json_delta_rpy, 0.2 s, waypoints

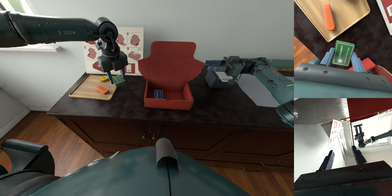R 623 -233 155, 6 100 -7, -100 6 0, 55. L 490 218 115, 8 7 -99, 70 -71 0, 51. Base. Head 9 46. Camera 109 12 400, 69 10 -72, 15 -99 0

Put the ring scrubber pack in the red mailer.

{"right": {"position": {"x": -0.7, "y": 0.1, "z": -0.1}, "rotation": {"roll": -0.3, "pitch": -0.2, "yaw": 0.2}}, "left": {"position": {"x": -5.0, "y": -66.7, "z": -0.6}, "rotation": {"roll": 0.0, "pitch": 0.2, "yaw": -9.0}, "grip": 0.45}, "base": {"forward": 0.1, "left": 0.3, "turn_left": 0.0}, "head": {"pan": 0.2, "tilt": -0.1}}
